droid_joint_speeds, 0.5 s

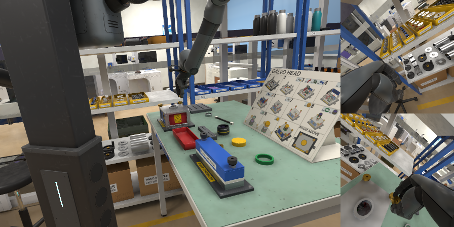R joints 67 72 -115 103 1 -13 92, 529 -217 148, -1 0 -100, 86 51 -1, 17, tips 17 30 123, 25 64 125, 6 64 124, -13 42 57. L joints -39 49 -24 121 -19 -59 96, 300 375 89, 0 -1 -100, -71 -70 1, 12, tips 16 -32 123, 25 -61 124, 6 -61 125, -13 -40 67. Torso joints 861. Base. Camera -589 -522 377, 91 31 -28, 30 -95 -8

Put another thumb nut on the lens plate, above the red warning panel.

[0.12, 0.00, -0.14, -0.17, -0.28, 0.84, -0.52, 0.98, 0.000, 0.000, 0.000, 0.000, 0.000, 0.000, 0.000, 0.000, 0.000, 0.000, 0.000, 0.000, -0.01, 0.00, 0.00, 0.00, 0.00, 0.01, 0.00, 0.87, 0.000, 0.000, 0.000, 0.000, 0.000, 0.000, 0.000, 0.000, 0.000, 0.000, 0.000, 0.000, 0.000, 0.000, 0.000, 0.000]
